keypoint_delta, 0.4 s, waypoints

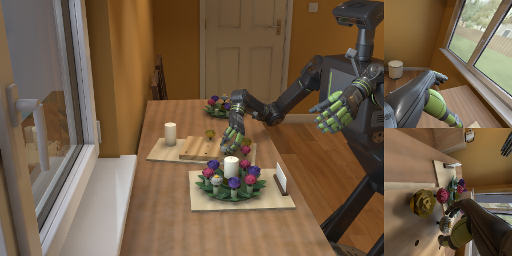R 132 678 1552, -57 79 -22, 35 0 -94, 52, tips 15 13 125, 24 80 125, 6 80 125, -10 40 66, -21 39 60. L 344 397 1118, -84 53 7, 12 6 99, 96, tips 15 12 123, 21 -106 124, 4 -106 125, -13 -107 122, -28 -104 102. Base. Camera 1585, 0 36 93, 100 1 0

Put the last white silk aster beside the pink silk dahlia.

R501500501498500505502500497t500500500i500500500m500501500r500500499l500500499 L500500500500500500500500500 B500500500
